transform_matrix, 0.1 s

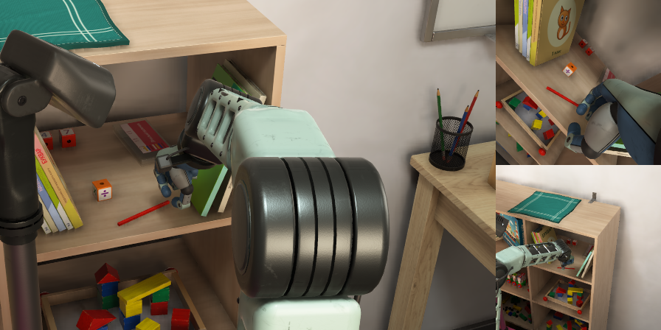R 357 487 980, 0 -1 -100, -16 99 0, 7, tips 14 25 90, 15 54 92, 5 37 62, -9 34 55, -18 33 50. Camera 15 -471 1661, 37 77 -52, 92 -40 7
matrix: -0.987 -0.159 -0.004 0.357 -0.159 0.987 -0.006 0.487 0.005 -0.005 -1.000 0.980; gripper: 0.007; thumb: 0.014 0.025 0.090; index: 0.015 0.054 0.092; middle: 0.005 0.037 0.062; ring: -0.009 0.034 0.055; little: -0.018 0.033 0.050

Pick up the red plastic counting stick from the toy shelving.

matrix: -0.953 -0.304 -0.007 0.345 -0.304 0.953 0.002 0.535 0.006 0.004 -1.000 0.960; index: 0.015 0.053 0.092
